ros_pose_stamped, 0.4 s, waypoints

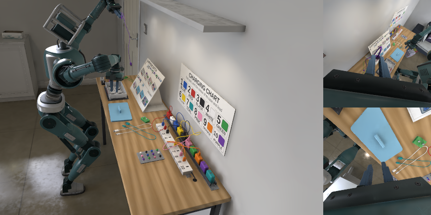R 324 -197 184, -8 -15 -99, 88 -48 0, 26. L 469 383 561, 42 -71 -57, -86 -51 0, 11. Base. Camera 125 -1717 910, 30 82 -49, 95 -30 6
right_pose: {position: {x: 0.3241, y: -0.1973, z: 0.1837}, orientation: {x: 0.858, y: 0.507, z: -0.073, w: 0.042}}
right_gripper: {position: 0.0257}
left_pose: {position: {x: 0.4688, y: 0.3833, z: 0.5606}, orientation: {x: 0.769, y: -0.440, z: 0.404, w: 0.228}}
left_gripper: {position: 0.0112}
base: {forward: 0.0000, left: 0.0000, turn_left: 0.000}

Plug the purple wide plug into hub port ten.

right_pose: {position: {x: 0.3243, y: -0.1974, z: 0.1835}, orientation: {x: 0.858, y: 0.507, z: -0.073, w: 0.042}}
left_pose: {position: {x: 0.4688, y: 0.3834, z: 0.5606}, orientation: {x: 0.770, y: -0.439, z: 0.404, w: 0.228}}
left_gripper: {position: 0.0001}
